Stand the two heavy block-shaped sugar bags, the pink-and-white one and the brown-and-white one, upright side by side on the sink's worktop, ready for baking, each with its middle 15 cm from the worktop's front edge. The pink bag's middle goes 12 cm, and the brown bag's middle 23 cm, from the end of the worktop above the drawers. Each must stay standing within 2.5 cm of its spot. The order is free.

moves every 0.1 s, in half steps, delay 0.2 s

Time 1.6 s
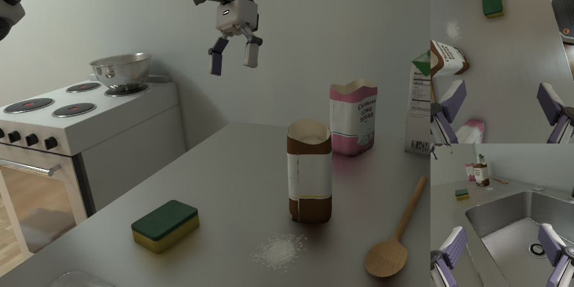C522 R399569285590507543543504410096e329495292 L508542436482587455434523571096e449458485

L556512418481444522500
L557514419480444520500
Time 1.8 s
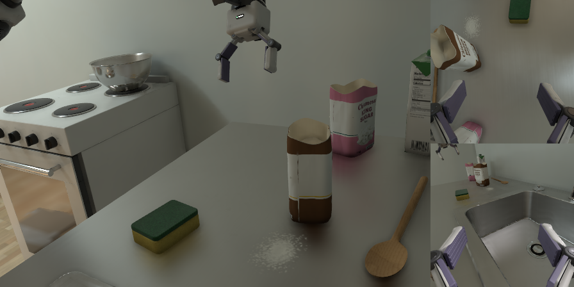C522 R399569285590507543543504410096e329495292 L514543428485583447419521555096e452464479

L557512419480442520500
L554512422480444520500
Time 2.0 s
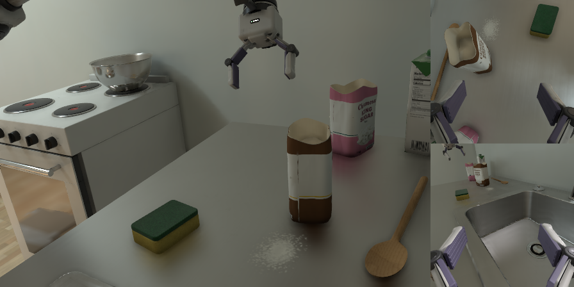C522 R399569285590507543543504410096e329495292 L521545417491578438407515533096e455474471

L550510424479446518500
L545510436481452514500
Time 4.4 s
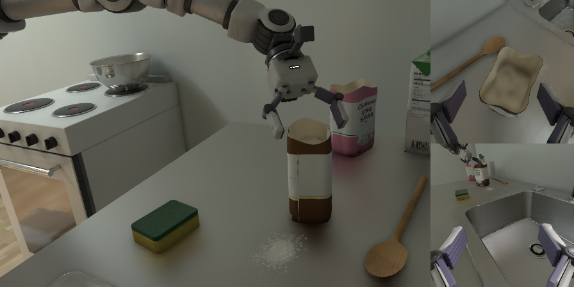C522 R399569285590507543543504410096e329495292 L534563392513563423402500483096e456502457

L492520496500500500460
L493508500500500500460
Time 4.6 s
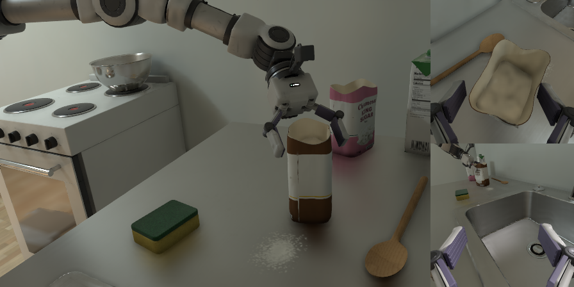C522 R399569285590507543543504410096e329495292 L534567391514563423402500483096e456505456

L494502502499500498460
L495504504500500500490
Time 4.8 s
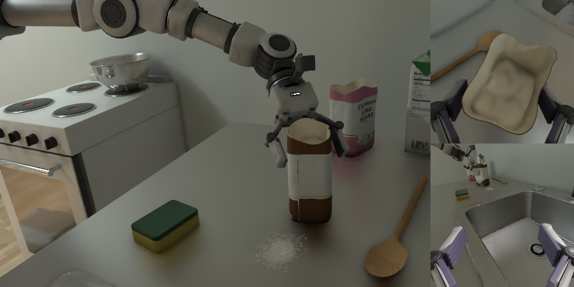C522 R399569285590507543543504410096e329495292 L534570390513563423401500483084e456509456

L497504502500498500490
L497504502500498500490
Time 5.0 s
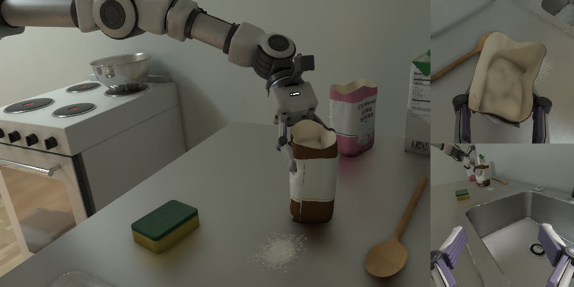C522 R399569285590507543543504410096e329495292 L533570390513562423401500483052e456510456

L495504504500500500490
L495504504500500500490
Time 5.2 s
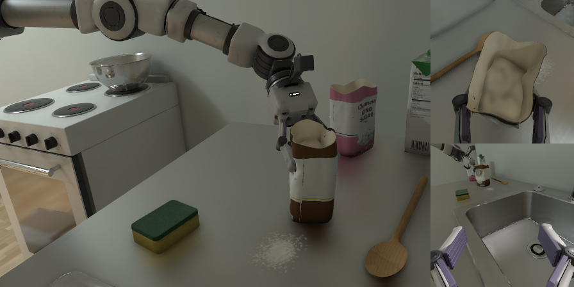C522 R399569285590507543543504410096e329495292 L534570390513563423402500483055e456509456

L497504502500500500490
L497504502500498500490
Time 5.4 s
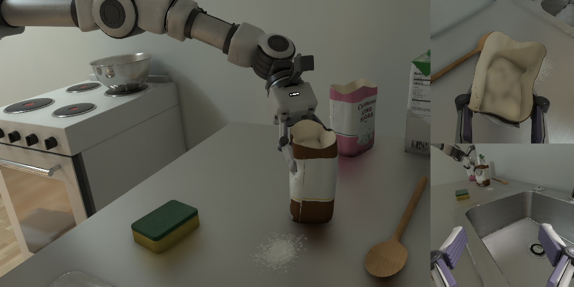C522 R399569285590507543543504410096e329495292 L533570390513562423401500483051e456509456

L497504502502498499490
L496504501502500499490
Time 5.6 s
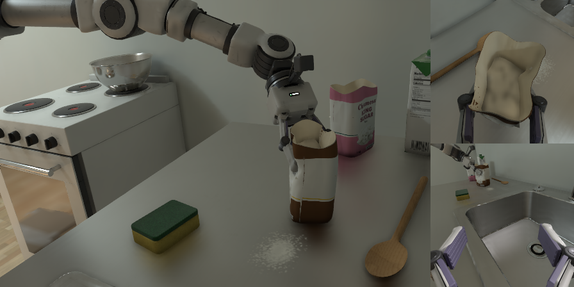C522 R399569285590507543543504410096e329495292 L533570390513562423401500483047e456510456

L496504501500500500500
hold
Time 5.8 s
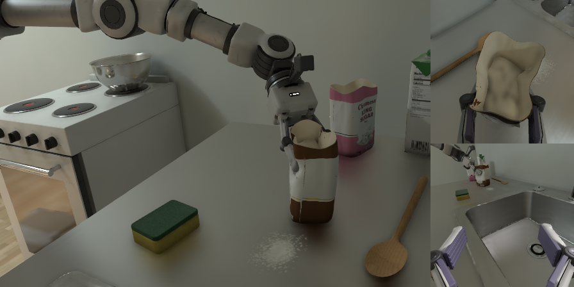C522 R399569285590507543543504410096e329495292 L534570390514563423402500483042e456509456

hold
hold
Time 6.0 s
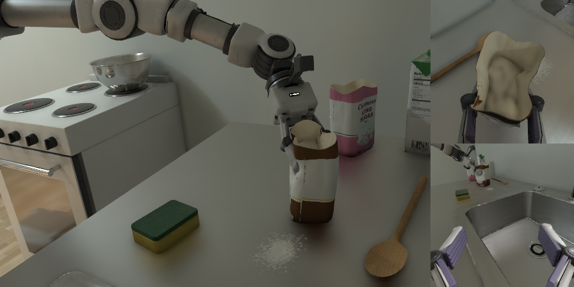C522 R399569285590507543543504410096e329495292 L533570390513562423401500483042e456510456

L497504502502500499490
hold
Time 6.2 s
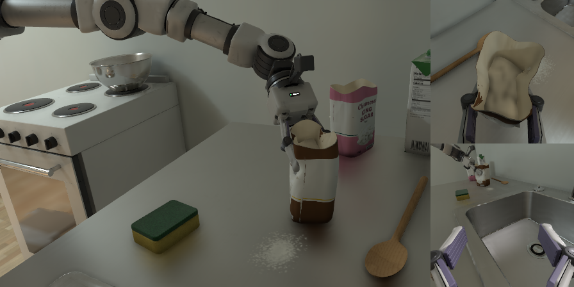C522 R399569285590507543543504410096e329495292 L533570390513562423401500483041e456509456

L495496504
L494486502500498500500
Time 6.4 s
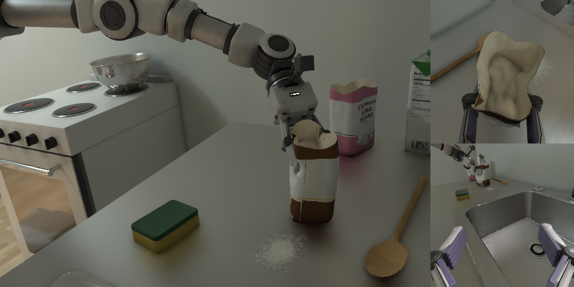C522 R399569285590507543543504410096e329495292 L534570390513563423401500483039e456510456

L492474506
L488460507500500500504
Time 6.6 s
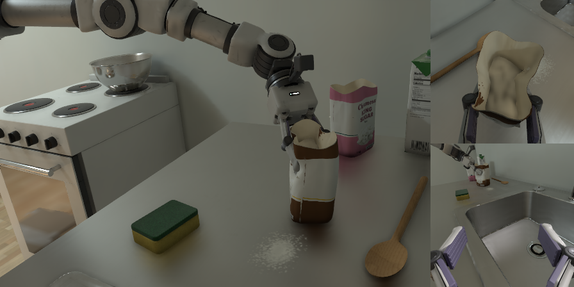C522 R399569285590507543543504410096e329495292 L533569390513563423401500483039e456509456

L483454510
L481454512499500498500
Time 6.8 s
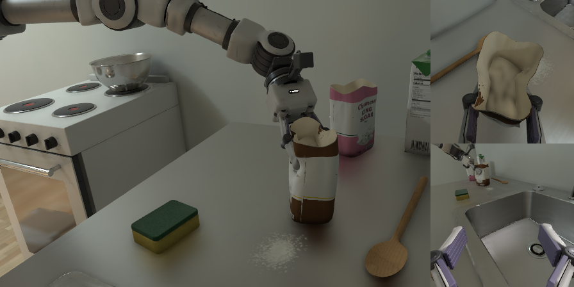C522 R400569285590507543543504410096e329495292 L533567390513563424402500482039e456501456

L484470512
L489478508
